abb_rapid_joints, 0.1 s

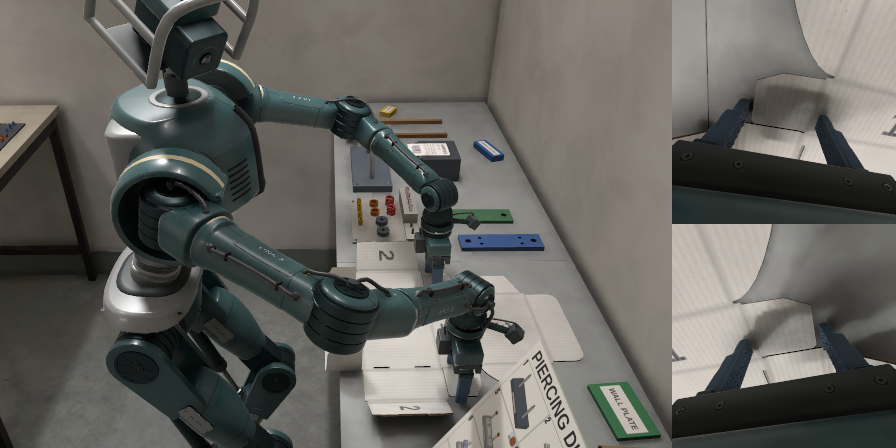R joints 80 37 -104 78 88 -67 41, 521 -215 15, 0 5 -100, 1 -100 -5, 80. L joints 74 21 -95 74 80 -73 56, 517 80 16, 1 -6 -100, 2 -100 6, 80. Torso joints 388. Base. Camera 291 -1036 889, 1 84 -55, 100 -1 0
T_ROB_R: MoveAbsJ [79.6,37.2,-103.6,78.2,88.0,-67.0,41.5], vmax, fine, tool0;
T_ROB_R: g_MoveTo 80.3;
T_ROB_L: MoveAbsJ [74.0,20.6,-94.7,73.9,79.8,-73.2,55.9], vmax, fine, tool0;
T_ROB_L: g_MoveTo 79.7;
Set_torso [387.7];
Set_base [0.0,0.0,0.0];

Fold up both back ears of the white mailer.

T_ROB_R: MoveAbsJ [79.2,36.4,-103.6,77.9,87.9,-66.5,42.0], vmax, fine, tool0;
T_ROB_R: g_MoveTo 79.8;
T_ROB_L: MoveAbsJ [73.8,19.8,-94.7,73.3,79.6,-73.1,56.2], vmax, fine, tool0;
Set_base [0.0,-0.1,0.0];
